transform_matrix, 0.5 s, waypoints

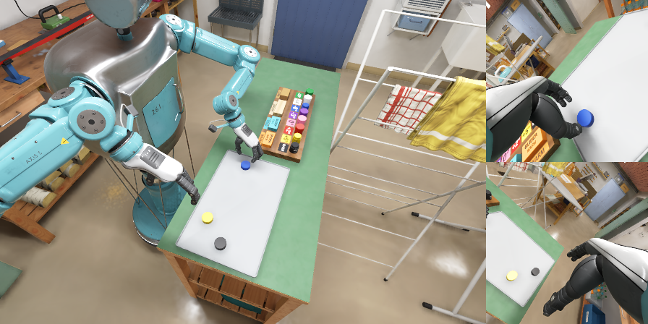R 369 -331 308, 0 0 -100, 100 0 0, 96, tips 15 -12 123, 21 106 124, 4 106 125. L 451 24 73, 0 0 -100, -98 18 0, 48, tips 15 -15 124, 24 -79 125, 6 -78 125. Base. Camera 602 -576 797, -17 60 -78, 95 32 4
right matrix: 0.000 1.000 -0.001 0.369 1.000 0.000 -0.001 -0.331 -0.001 -0.001 -1.000 0.308; gripper: 0.096; thumb: 0.015 -0.012 0.123; index: 0.021 0.106 0.124; middle: 0.004 0.106 0.125
left matrix: -0.183 -0.983 -0.004 0.451 -0.983 0.183 -0.001 0.024 0.002 0.004 -1.000 0.073; gripper: 0.048; thumb: 0.015 -0.015 0.124; index: 0.024 -0.079 0.125; middle: 0.006 -0.078 0.125
base: 0.000 0.000 0.000

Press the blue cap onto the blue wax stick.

right matrix: 0.000 1.000 -0.001 0.369 1.000 0.000 0.000 -0.330 0.000 -0.001 -1.000 0.308
left matrix: -0.191 -0.981 -0.002 0.449 -0.981 0.191 -0.002 0.021 0.003 0.001 -1.000 0.056
